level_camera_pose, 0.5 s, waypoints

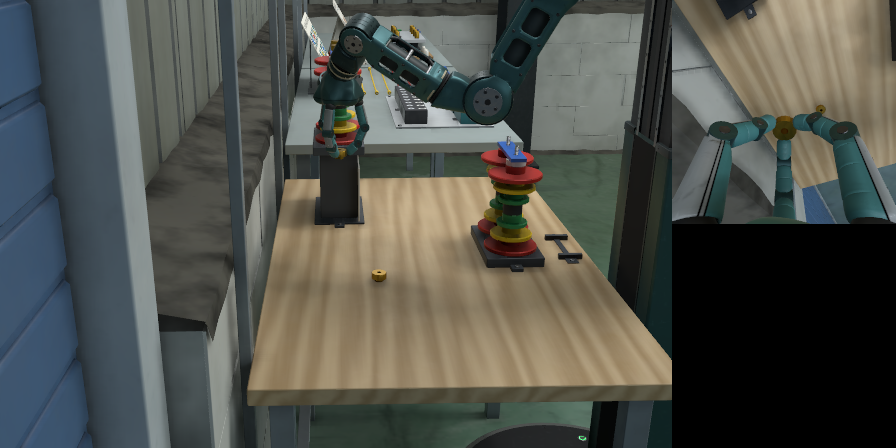R 2 408 1556, 0 100 0, 58 0 -82, 24, tips 0 -20 152, 18 10 152, -18 10 152. Base. Camera 650, 0 35 94, 100 1 0
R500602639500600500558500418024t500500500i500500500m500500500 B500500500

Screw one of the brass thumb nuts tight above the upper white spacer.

R500594639500600500558500418009t500509496i490494495m509493495
